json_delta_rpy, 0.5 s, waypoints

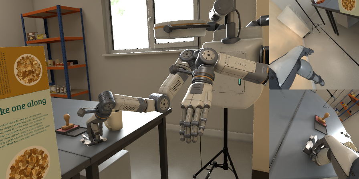R 458 -475 754, -3 -3 -100, -34 -94 4, 11, tips 15 38 122, 21 64 125, 4 64 124, -12 62 122, -27 64 110. L 531 -16 891, 0 0 -100, -100 0 0, 96, tips 15 12 123, 21 -106 124, 4 -106 125, -13 -107 122, -28 -104 102. Camera 1153 202 1136, -82 -54 -17, -54 84 -7

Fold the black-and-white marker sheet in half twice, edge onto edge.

{"right": {"position": {"x": -0.2, "y": 1.9, "z": 2.4}, "rotation": {"roll": 0.3, "pitch": 0.2, "yaw": 0.1}, "grip": 0.34, "thumb": {"thumb_x": -0.8, "thumb_y": -17.3, "thumb_z": 1.8}, "index": {"index_x": 0.2, "index_y": 10.3, "index_z": 1.1}, "middle": {"middle_x": 0.0, "middle_y": 10.0, "middle_z": 1.2}, "ring": {"ring_x": 0.0, "ring_y": 9.6, "ring_z": 0.0}, "little": {"little_x": 0.4, "little_y": 10.7, "little_z": 0.0}}, "left": {"position": {"x": 0.1, "y": -0.1, "z": -0.3}}}
